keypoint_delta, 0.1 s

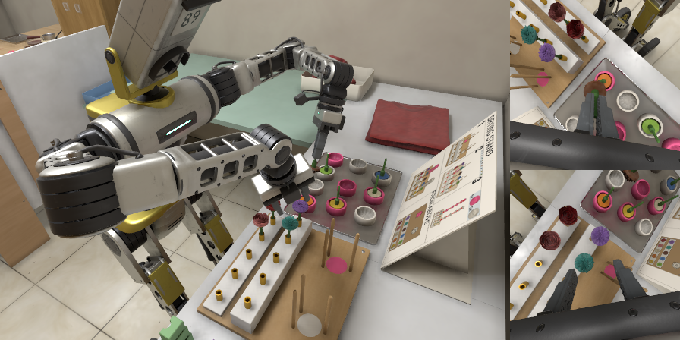R 61 497 543, 24 92 32, 90 -33 28, 54. L 146 512 747, -24 92 -32, -1 33 94, 5. Base. Camera 1489, -2 60 80, 100 4 0

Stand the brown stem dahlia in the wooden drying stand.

R492496480522490532517473524 L505494486479486476481476470 B500500500
